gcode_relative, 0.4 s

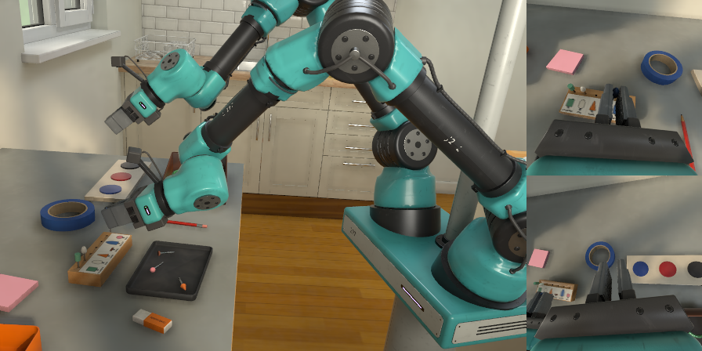R 744 -251 207, 76 -10 -64, -13 -99 0, 13. L 749 -22 89, 88 -23 -41, -30 -95 -10, 9. Camera 714 823 509, -27 -89 -37, -96 26 7

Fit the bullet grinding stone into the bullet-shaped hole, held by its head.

T2 G91 G1 X7.5 Y-9.0 Z-8.3 A-6.6 B-4.5 C-3.6 S7.8
